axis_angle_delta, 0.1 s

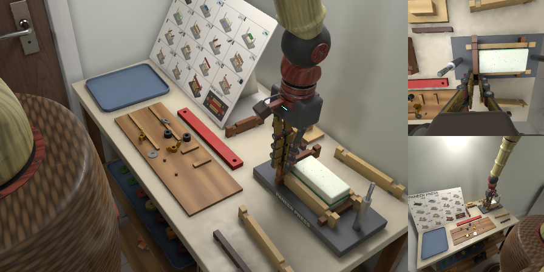R 572 19 89, -1 0 -100, 16 -99 0, 11. Camera 140 -510 732, 32 69 -66, 91 -42 0

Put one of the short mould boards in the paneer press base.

position: -0.1 0.0 -1.0; gripper: 0.7
